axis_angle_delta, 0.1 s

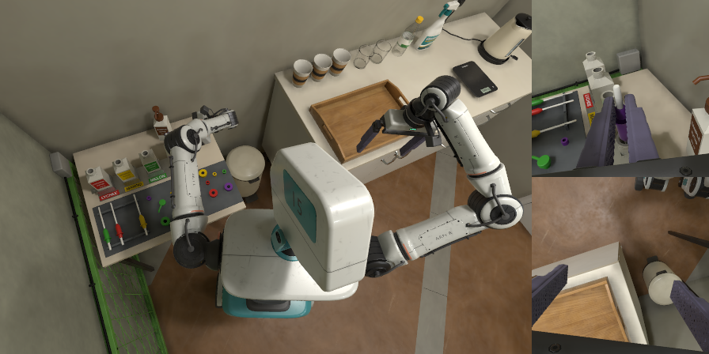R 360 -289 521, 0 0 -100, 0 100 0, 128. L 516 423 220, -19 92 -34, 98 21 0, 13. Base. Camera -59 140 1231, 39 -10 -91, 2 -99 12

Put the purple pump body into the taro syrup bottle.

right position: 0.0 0.0 0.0
left position: 0.1 -0.1 -2.2; rotation: -0.95 -0.03 -0.30 0.5; gripper: 0.9
